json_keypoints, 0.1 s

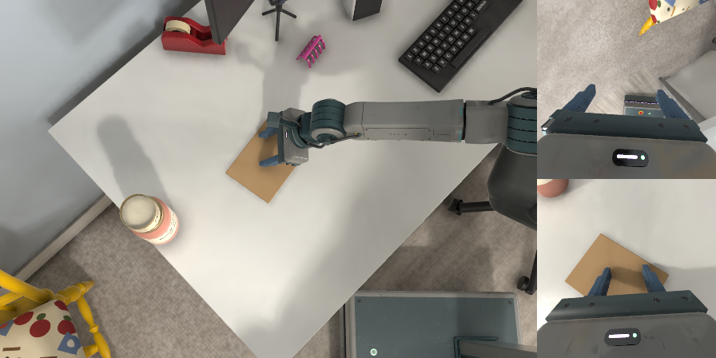R 505 -509 19, 60 2 -80, 4 -100 0, 56. L 724 240 104, 0 0 -100, 0 -100 0, 110. Camera 490 -158 1147, 1 -24 -97, -100 -1 0
{"right": {"points": [433.3, -511.8, 115.7, 503.4, -471.4, 19.3, 506.4, -547.4, 19.5]}, "left": {"points": [724.4, 239.7, 224.1, 724.1, 174.9, 104.0, 724.1, 304.9, 104.2]}}

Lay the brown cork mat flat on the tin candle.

{"right": {"points": [400.9, -484.4, 113.7, 468.6, -441.4, 16.6, 474.3, -517.3, 16.8]}, "left": {"points": [724.6, 239.4, 224.0, 724.4, 174.5, 103.9, 724.4, 304.5, 104.0]}}
